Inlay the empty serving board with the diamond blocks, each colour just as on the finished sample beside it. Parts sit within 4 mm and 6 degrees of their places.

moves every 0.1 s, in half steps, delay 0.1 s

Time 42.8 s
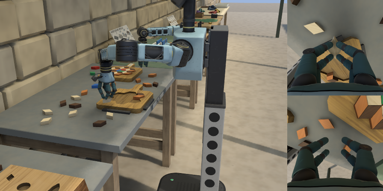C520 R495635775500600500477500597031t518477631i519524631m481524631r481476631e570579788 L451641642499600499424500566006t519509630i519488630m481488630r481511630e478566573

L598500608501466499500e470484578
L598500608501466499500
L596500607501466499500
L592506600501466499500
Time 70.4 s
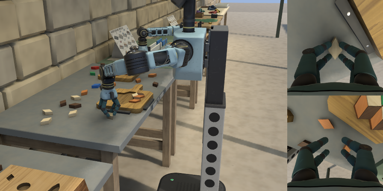C520 R495635775500600500476500597031t519476631i519523631m481524631r481476631e570580788 L452656617500600500586500551014t518515632i519485632m481485632r481516632e490576555

Lt500496498i500509496m500508497r500492497
Lt500495497i500510495m500509496
Lt500495498i500509496
hold
L501500499i500506498m500506498r500494498
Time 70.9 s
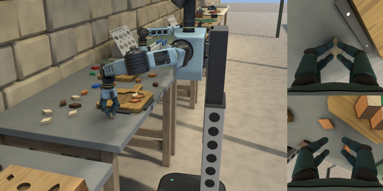C520 R495635775500600500476500597031t519476631i519523631m481524631r481476631e570580788 L452656617500600500586500551006t519512630i519489630m481489630r481512630e490576555

L501490499t500497499i500507497m500507497r500493497
L503476500500502500500t500496499i500509497m500508497r500492497
L507454507500508500500t500495498i500510496m500509496r500490496
L514436520500518500500t500494498i500511496m500510496
L527432543500532500500
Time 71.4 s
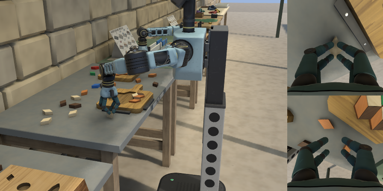C520 R494635775500600500476500597031t519476631i519523631m481524631r481476631e570580788 L452651618500600500587500549006t519512630i519490630m481489630r481512630e490574555

L541438569500546500500t500493497i500512495m500512495r500487495
L554458592500554500500t500492496i500514493m500514494r500486493e459470550
L562478606500558500500t500491496i500516492m500515493r500484493
L568492615501558499500r500484492
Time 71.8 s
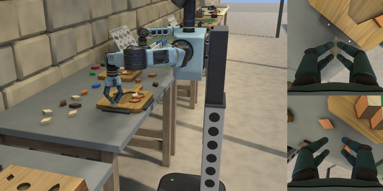C520 R495635775500600500476500597031t519476631i519523631m481524631r481476631e570580788 L459641630499600500597501524006t519512630i519490630m481489630r481512630e485569562

L569498616501558499500
L567504611501556499500t499491496
L561512602501554499500
L549516580501546499500
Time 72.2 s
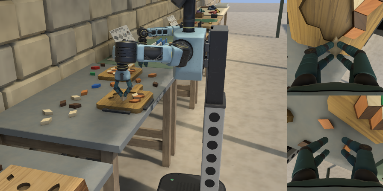C520 R495635775500600500476500597031t519476631i519523631m481524631r481476631e570580788 L471641650500600499599500489005t519512630i519490630m481489630r481512630e475568578

L537518559503534500500
L522512532503520500500
Lt499493497i500513494m500513494r500487494
L504502502t499495498i500510495m500510496r500489496
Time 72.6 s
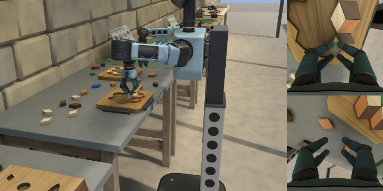C520 R495635775500600500476500597031t519476631i519523631m481524631r481476631e570580788 L477644660500600500595500470006t519512630i519490630m481489630r481512630e472569586

hold
hold
hold
hold
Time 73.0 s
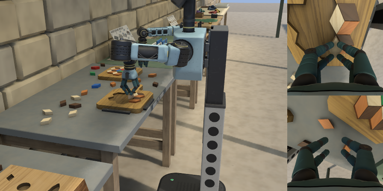C520 R495635775500600500476500597031t519476631i519523631m481524631r481476631e570580788 L477644660500600500595500470006t519512630i519490630m481489630r481512630e472569586

hold
L500500494
hold
hold
hold
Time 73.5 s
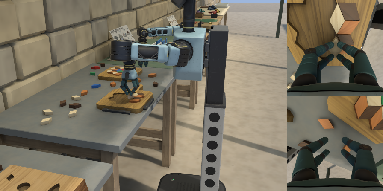C520 R495635775500600500476500597031t519476631i519523631m481524631r481476631e570580788 L476644660500600500595500470006t519512630i519490630m481490630r481512630e472569586

hold
L501500499
L503502500500496500500
L503506500
L504510499e498498507
L503514497
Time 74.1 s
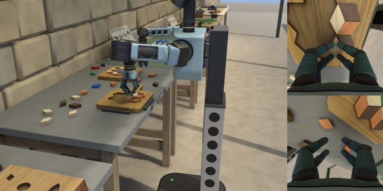C520 R495635775500600500476500597031t519476631i519523631m481524631r481476631e570580788 L477645660500600500596500471006t519512630i519490630m481490630r481512630e472569587

L501514499
L501514499
L501512499
L503512497
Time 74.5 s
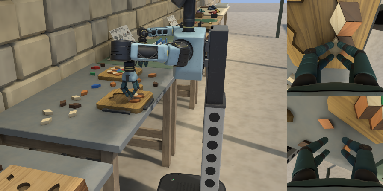C520 R495635775500600500476500597031t519476631i519523631m481524631r481476631e570579788 L477648660500600500596500471006t519512630i519490630m481490630r481512630e472570587

L503512497
L504512496
L507510493
L507506493
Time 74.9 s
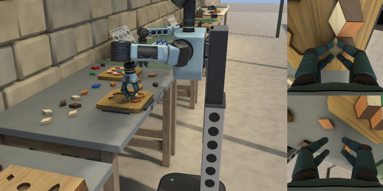C520 R495635775500600500476500597031t519476631i519523631m481524631r481476631e570579788 L477650660500600500596500471006t519512630i519490630m481490630r481512630e472571587

L506502494
hold
Lt499493497i500512494m500512494r500488494
Lt499492497i500514493m500514493r500486493
Lt499491496i500516492m500516492r500484492
Lt499493497i500513494m500513494r500487494
L504502496t500501500i500502498m500502498r500498498
Lt500510501i500490500m500491500r500509500
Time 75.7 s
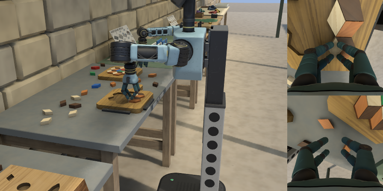C520 R494635775500600500476500597031t519476631i519523631m481524631r481476631e570579788 L478650660500600500596500471006t519511629i519489630m481489630r481512630e472571587

Lt499512502i500487501m500487501r500512501
L503492497i500486502m500487502r500512502
L500480497i500493501m500493501r500507501
L499460493500496500500t500502500
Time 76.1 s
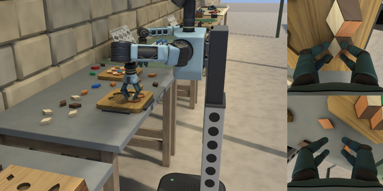C520 R495635775500600500476500597031t519476631i519523631m481524631r481476631e570579788 L478649660500600500596500471030t518523631i519477631m481477631r481523631e472571587

L495440483500492500500r500501500
L486430456500486500500
L472430419500478500500
L462446387500470500500
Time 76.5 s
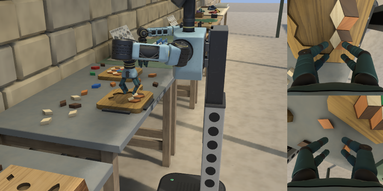C520 R495635775500600500476500597031t519476631i519523631m481524631r481476631e570579788 L475638653500600500598500479031t518524631i519476631m481476631r481524631e475567578

L455470372500466500500e568502383
L452490363499466499500e576512389
L452498363499466499500
L452500363497466500500
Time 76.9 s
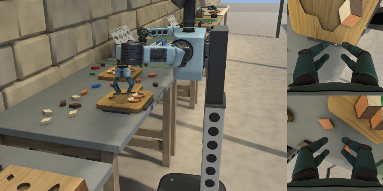C520 R495635775500600500476500597031t519476631i519523631m481524631r481476631e570580788 L467634631500600501600500499031t518524631i519476631m481476631r481524631e489568558

L452500363497466500500
L451502362497466500500
L453502360497466500500
L455502366497468500500
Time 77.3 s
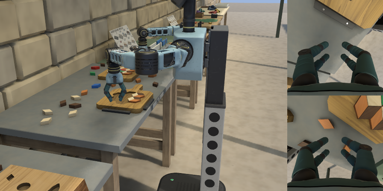C520 R495635775500600500476500597031t519476631i519523631m481524631r481476631e570580788 L458634607501600501598499519031t518524631i519476631m481476631r481524631e503574545

L458502374497468500500
L464502396497472500500
L474500420499476501500
L484500449
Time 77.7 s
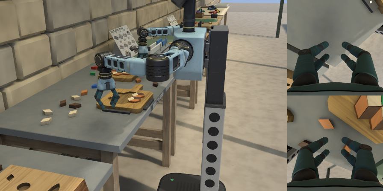C520 R495635775500600500476500597031t519476631i519523631m481524631r481476631e570580788 L451635589501600501593499536031t518524631i519476631m481476631r481524631e512578541

L494500473499492501500
hold
hold
hold
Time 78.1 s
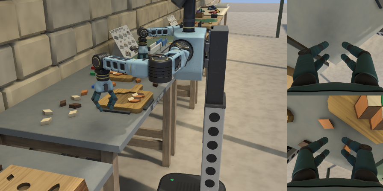C520 R494635775500600500476500597031t519476631i519523631m481524631r481476631e570580788 L450635585500600501592500539031t518524631i519476631m481476631r481524631e513578540

hold
hold
L501498501
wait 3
B500499501
B500495506
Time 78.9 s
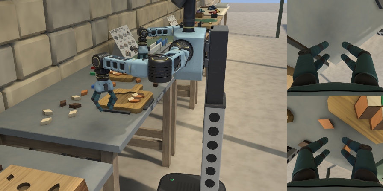C520 R494635775500600500476500597031t519476631i519523631m481524631r481476631e570580788 L450635585500600501592500539031t518524631i519476631m481476631r481524631e513578540

B500488516
B500480528
B500473540
B500465549
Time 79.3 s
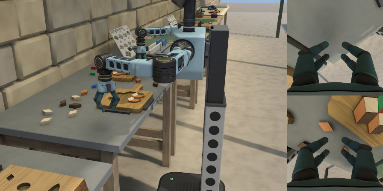C520 R489635775500600500470500595031t519476631i519523631m481524631r481476631e562580795 L456635584500600501590499544031t518524631i519476631m481476631r481524631e523578544

B500459558
B501454565
B501450571
B502446575
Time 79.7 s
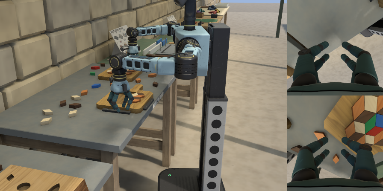C520 R473635778500600500453500589031t519476631i519523631m481524631r481476631e539580810 L475635583500600501580500560031t518524631i519476631m481476631r481524631e549578557

B502445578
B502444580
B502444579
B502445577
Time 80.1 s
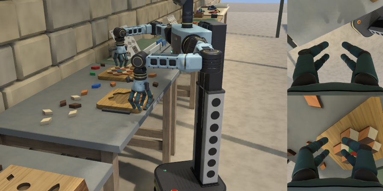C520 R450635776500600500434500575031t519476631i519523631m481524631r481476631e507580823 L498635587500600501564500577031t518524631i519476631m481476631r481524631e577578579

B501448573
B501453568
B501458561
B501463552
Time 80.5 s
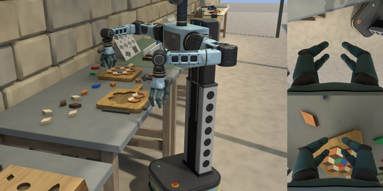C520 R431635770500600500420500559031t519476631i519523631m481524631r481476631e478580828 L518634596500600500546500589031t518524631i519476631m481476631r481524631e597578603

B500469543
R504498499 B500476533
B500484522
B500493511
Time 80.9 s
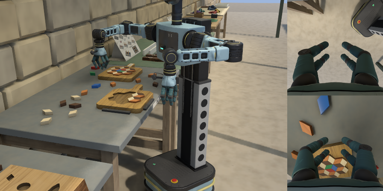C520 R421635765500600500413500549031t519476631i519523631m481524631r481476631e463580828 L528634602500600500535500594031t518524631i519476631m481476631r481524631e604578617

L503502497500500500500
hold
hold
hold
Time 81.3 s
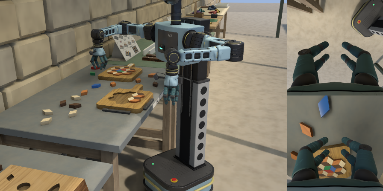C520 R421635763500600500412500548031t519476631i519523631m481524631r481476631e463580828 L529635602500600500534500594031t518524631i519476631m481476631r481524631e605578617

hold
R498502530500522500500
R496504559500546500500
R493506597500562500500
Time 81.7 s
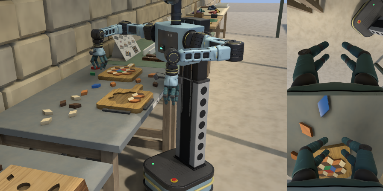C520 R420635766500600500416500554031t519476631i519523631m481524631r481476631e465579830 L529635602500600500534500594031t518524631i519476631m481476631r481524631e605578617

R491508624500568500500
R489508640500568500500
R489508645500568500500
R489508645501568501500e567488533
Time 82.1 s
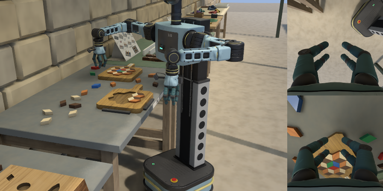C520 R419637787500600499444501583031t519476631i519523631m481524631r481476631e478576838 L529635602500600500534500594031t518524631i519476631m481476631r481524631e605578617

R489508645501566501500
R489508645503566500500
R489508645501566499500
R489508645501568499500
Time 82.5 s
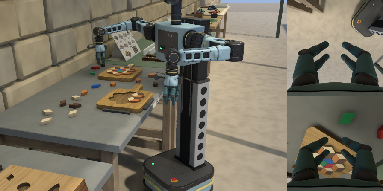C520 R416638812500600499482501598031t519476631i519523631m481524631r481476631e487574842 L529635602500600500534500594031t518524631i519476631m481476631r481524631e604578617

R488508644501568501500e520500506
R488508644501568501500e508504503
R488508644501568501500e497506500
R489508645503568500500e485504495
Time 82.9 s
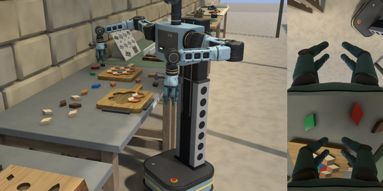C520 R414640838500600499523501597031t519476631i519523631m481524631r481476631e490574843 L529635602500600500534500594031t518524631i519476631m481476631r481524631e604578617

R488508644503566500500e472508491
R488516636503564500500e461512485
R490522623503560500500e451518480
R492528596503552500500
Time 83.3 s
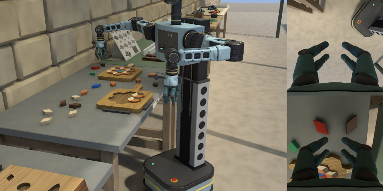C520 R412642863500600499560501580031t519476631i519523631m481524631r481476631e483576841 L529635602500600500534500594031t518524631i519476631m481476631r481524631e604578617

R494528569503540500500
R496518540
R497508517
R500500503501502501500
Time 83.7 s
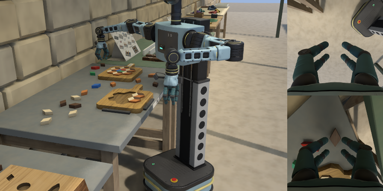C520 R411647874501600499576500565031t519476631i519523631m481524631r481476631e476578837 L529635603500600500534500594031t518524631i519476631m481476631r481524631e604578617

hold
hold
hold
hold
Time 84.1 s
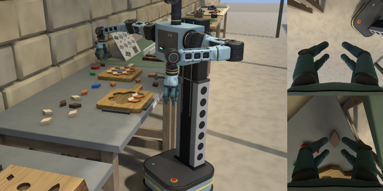C520 R411647874500600499576500565031t519476631i519523631m481524631r481476631e477578838 L529635602500600500534500594031t518524631i519476631m481476631r481524631e604578617

hold
R501498499
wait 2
R503524497t500502500i500497500m500497500r500503500
R503546497t500506499i500491498m500491498r500509498
R503552497t500502499i500497499m500496499r500503499
